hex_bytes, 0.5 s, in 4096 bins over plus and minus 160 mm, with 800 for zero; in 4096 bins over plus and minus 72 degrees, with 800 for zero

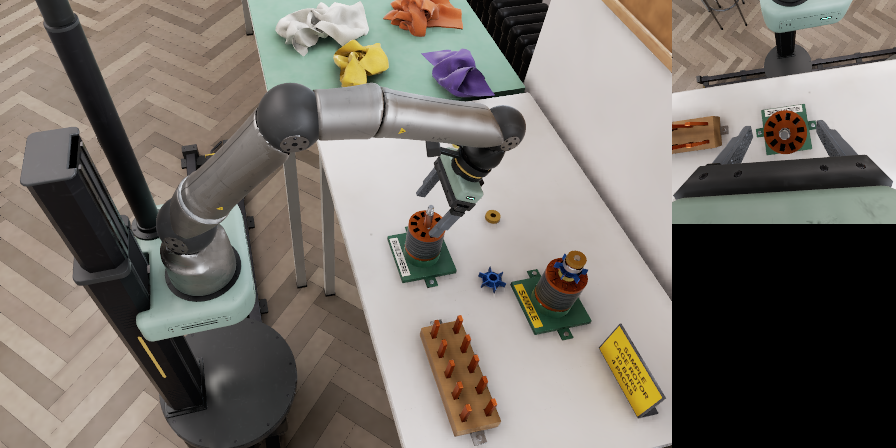R 181 820 670, -43 90 -6, -15 -1 99, 92. Base. Camera 976, 0 79 61, 100 0 0

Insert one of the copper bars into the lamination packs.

7DE54E7FD9906C235F881800800800
